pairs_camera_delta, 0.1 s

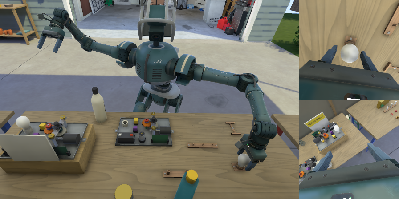R -561 -281 893, -31 94 -11, -91 -26 31, 110. L 441 284 760, -4 79 61, 0 -61 79, 73. Base. Camera 743, 2 -79 -61

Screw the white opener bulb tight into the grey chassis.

R: position x=+0 y=+0 z=+0 | L: position x=+1 y=-1 z=+0 rotation rx=+0.0 ry=-0.4 rz=-0.3 grip=-26 | base forward=+0 left=+0 turn_left=+0.0
